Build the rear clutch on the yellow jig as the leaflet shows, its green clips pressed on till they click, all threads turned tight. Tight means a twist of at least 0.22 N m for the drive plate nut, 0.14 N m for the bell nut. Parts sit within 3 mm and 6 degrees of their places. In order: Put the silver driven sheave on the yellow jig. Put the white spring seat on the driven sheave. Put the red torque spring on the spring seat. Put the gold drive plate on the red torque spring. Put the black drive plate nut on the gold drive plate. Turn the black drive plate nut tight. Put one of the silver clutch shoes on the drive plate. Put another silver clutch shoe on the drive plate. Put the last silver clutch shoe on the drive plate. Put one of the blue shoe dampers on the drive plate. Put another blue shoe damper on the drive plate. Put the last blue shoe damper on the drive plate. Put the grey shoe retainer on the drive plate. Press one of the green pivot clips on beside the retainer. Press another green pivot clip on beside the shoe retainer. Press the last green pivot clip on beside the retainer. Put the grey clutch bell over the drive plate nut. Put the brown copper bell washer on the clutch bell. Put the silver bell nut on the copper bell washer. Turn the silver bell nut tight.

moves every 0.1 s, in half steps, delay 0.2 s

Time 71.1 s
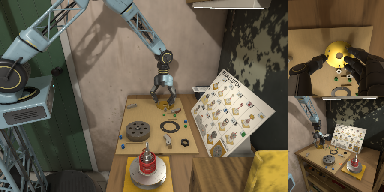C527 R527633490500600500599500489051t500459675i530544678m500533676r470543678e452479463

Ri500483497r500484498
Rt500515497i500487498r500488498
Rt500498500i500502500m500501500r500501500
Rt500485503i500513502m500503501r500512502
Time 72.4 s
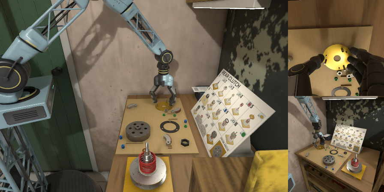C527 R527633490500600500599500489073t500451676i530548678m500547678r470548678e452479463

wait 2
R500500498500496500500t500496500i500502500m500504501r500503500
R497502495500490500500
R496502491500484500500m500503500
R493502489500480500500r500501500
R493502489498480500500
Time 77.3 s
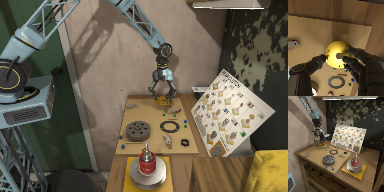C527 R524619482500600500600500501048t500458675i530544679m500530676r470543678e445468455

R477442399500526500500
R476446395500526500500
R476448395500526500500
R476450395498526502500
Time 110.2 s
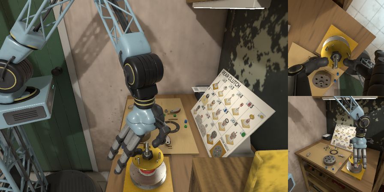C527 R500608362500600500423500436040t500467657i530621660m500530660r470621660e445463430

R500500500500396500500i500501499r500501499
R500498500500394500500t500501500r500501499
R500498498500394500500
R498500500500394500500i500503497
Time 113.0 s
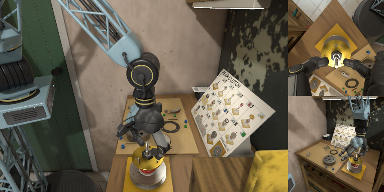C527 R500608362499600500432500574039t500468657i530622659m500530660r470625657e420456377

R498514500
R498526502500500498500
R498532502
R500524500t500502500i500502498m500499500
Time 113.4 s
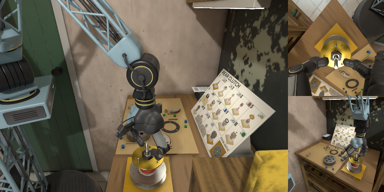C527 R500612362500600500433500574039t500468657i530622659m500530660r470625657e421457376

R500514500500502500500t500505500m500495500
hold
R500500500500502500500t500504500i500503497m500495500
R498498500500506500500m500500501
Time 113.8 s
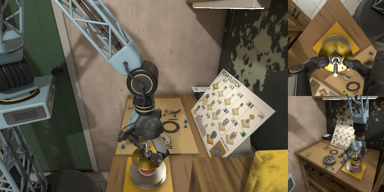C527 R500614362500600500433500575032t500471657i530621660m500527660r470625657e423458375

R498500500500528500500t500500499i500503497m500497499r500499501
R500500500500556500500t500500499i500500499m500495498r500494505
R500500502502582500500t500502499i500499501m500494497r500493506
R500500500502600500500i500499501m500495498r500493506e521494547
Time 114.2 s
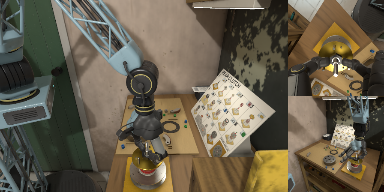C527 R499614362500600500449500586030t500471657i530620661m500525660r470623658e424458378

R500500500502608500500r500494505
R500500500500610502500t500504499i500499501m500495499r500495504
R500502500500608502500i500497502m500494498
R500502500500608502500t500505498i500496503m500493498r500497502
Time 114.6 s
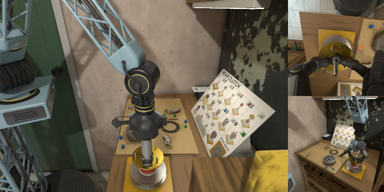C527 R499614362500600500519500598030t500471658i530618663m500524659r470615665e428456387

R500502500500608500500t500506498i500497502m500492497r500497502
R500502500500610500500i500495504m500491497r500496503
R500502500500610500500i500494504m500490497r500495503
R500502500502610500500t500507497m500489496r500495503
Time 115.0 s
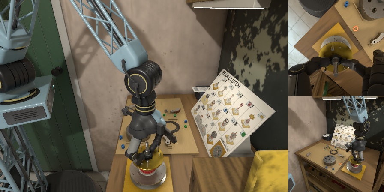C527 R500614362500600500582500557029t500472658i530614666m500525659r470611668e432456396

R500502500502608500500
R498502500500608500500i500495503m500488496r500494503
R498502500500608502500i500494504r500494503
R498502500500610502500i500494504r500494503
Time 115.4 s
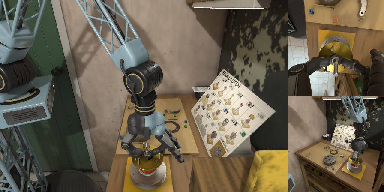C527 R500614362500600500599500484029t500472658i530608670m500524660r470605671e436457404

R498504500502610500500i500496502r500494503
R498504500500608500500i500499500r500494503
R498504500502608500500
R498504502502608502500i500497501m500489495r500497501
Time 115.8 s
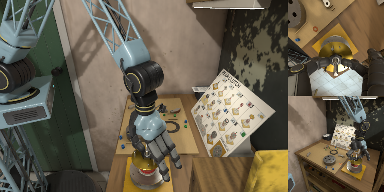C527 R500614362500600500560500420029t500472658i530601674m500524660r470598675e440459413

R498504502502608502500e529522555
R498504502500608502500i500495502
R498504502500606502500i500495502
R500504502500604500500
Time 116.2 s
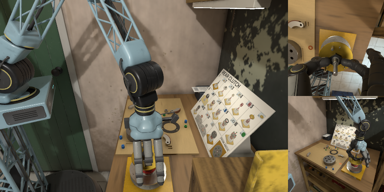C527 R499614362500600500487500401029t500472658i530598675m500524660r470595676e445463424

R500504502502604500500
R500504502500604500500
R500504502502604502500
R500504502500596502500
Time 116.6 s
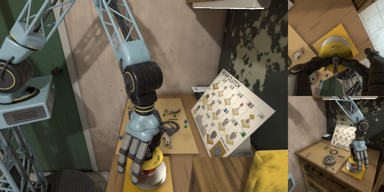C527 R499614362501600500424501435029t500472658i530595676m500524659r470595676e449467433

R500506500502582502500
R500504500500552500500t500504498m500494498
R500504500500512500500t500500501m500499500
R500504500500482500500t500499500m500501500
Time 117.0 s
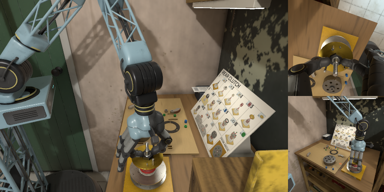C527 R499614362500600500401500486029t500472658i530595676m500524659r470595676e453472441

R500504500500470500500
R500498500500474500500t500498500m500501500
R500486502500484502500t500498500m500501500
R500476500t500495500m500504500
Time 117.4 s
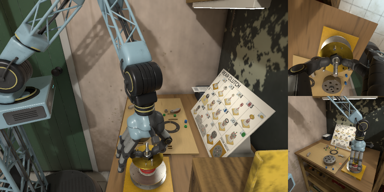C527 R499614362500600500404500473031t500472658i530595676m500526659r470595676e452471439

R500472500t500496500i500508496r500509496
R500476500500486500500i500517491r500517491
R500488500500462500500t500499500i500517490r500517490
R500496500500434500500i500516489r500516489e484480475
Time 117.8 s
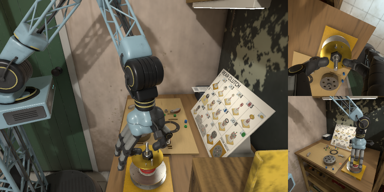C527 R500609362500600500405500467038t500468658i530603672m500529660r470603672e449468439

R500500500500412500500i500514490r500514490
R500498500500398498500r500511492
R498500500500394498500i500506495r500506495
R500500500498396498500
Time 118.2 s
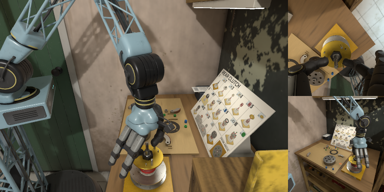C527 R500608362500600500438500422039t500467658i530622659m500530660r470622659e445464432

R500500500498396500500r500502498
R500498502498396500500i500504496
R500498498500394500500
R498498500500396500500
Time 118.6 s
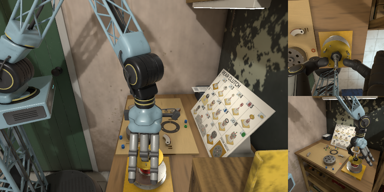C527 R500608362500600500507500400039t500467658i530621660m500530660r470622659e440459422

R500498500500396500500
R500500500500396500500
R500500500500394500500
R500500500500396500500
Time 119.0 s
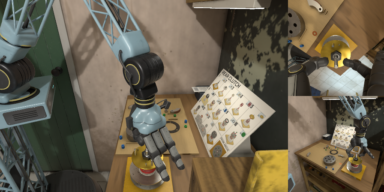C527 R499608362500600500579500439039t500467658i530622660m500530660r470623659e436456413

R500498500500396500500
R500500500498396498500
R500500500500396498500e482494467
R498498500500396500500
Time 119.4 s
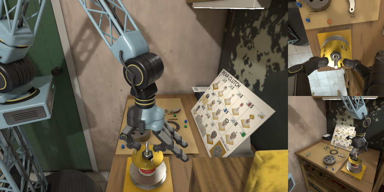C527 R500608362500600500600500499039t500467658i530622660m500530660r470623659e432454405

R500498500498394500500
R500500500498394500500
R500500500500396500500
R500500500500396500500
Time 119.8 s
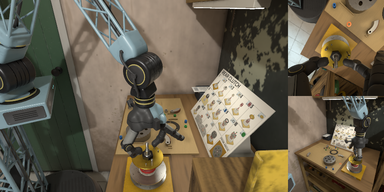C527 R499608362500600499574500567039t500467658i530622660m500530660r470623659e429454398

R500500500500396500500
R498500502500396500500
R500500500500396500500
R500500500500396500500
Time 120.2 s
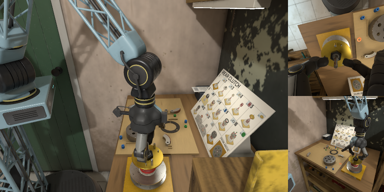C527 R499608362500600500500500600039t500467658i530622660m500530660r470623659e425454389

R500500500500400498500
R500500500500414498500
R500500500500438500500
R500500500500468500500
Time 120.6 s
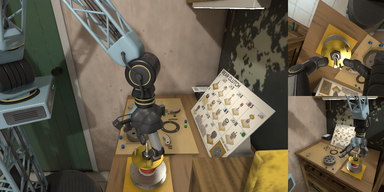C527 R499608362500600500444500583039t500467658i530622660m500530660r470623659e422455381

hold
hold
hold
hold
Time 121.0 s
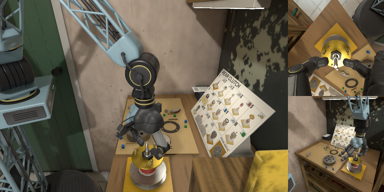C527 R500608362500600500432500574039t500467658i530622660m500530660r470623659e421455379

R500500500500496500500
R500502500500492500500
R500506500500486500500
R500510500498482500500
R498516500498482500500
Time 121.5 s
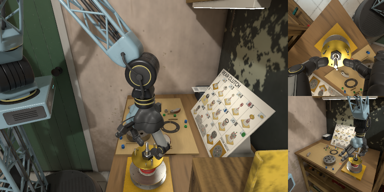C527 R500609362500600500430500571039t500467658i530622660m500530660r470623659e421455379

R498520500500486500500
R498522498
R500520498t500502500i500503497m500499500r500502498
Rt500506500m500496500
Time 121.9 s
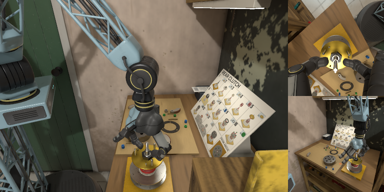C527 R499612362500600500422500563039t500467658i530622660m500530660r470623659e423457377

R500504502500502500500
Rm500496500
R500500500500508500500t500498500m500499500
R500502500500530500500t500501499i500503497m500497499r500502498
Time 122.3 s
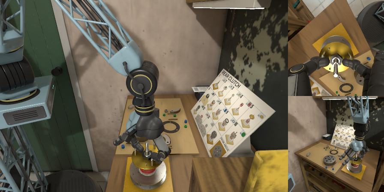C527 R499614362500600500423500563032t500471658i530621660m500527660r470622660e424458376

R500502500500556500500t500503498i500499501m500494497r500498502
R500500500500584500500t500502499i500498502m500496499r500497502
R500500500500602500500t500502499m500496499r500497502
R500500500502610500500i500499501
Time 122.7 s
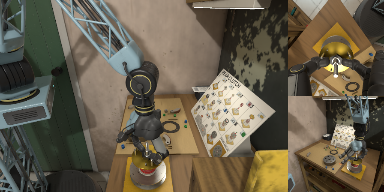C527 R499614362500600500442500582030t500472657i530619662m500525658r470620661e425457381

R500500498502610500500
R500500498500612500500m500496499
R500500498500612502500t500503500i500498501m500494499r500504497
R500502498500612502500t500503499i500498502m500493498r500503497e526502550
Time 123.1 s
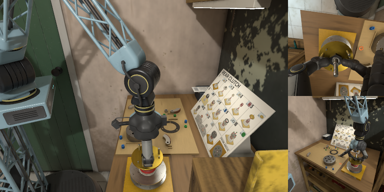C527 R499614362500600500515500599030t500472657i530618663m500525659r470612667e429456389

R500502498502610500500t500504499i500498502m500492498r500502498
R500502498500610500500i500499500m500491497r500501499
R500502498500612500500t500504499i500498501r500502499
R498502500500612502500t500504498i500499501m500490496
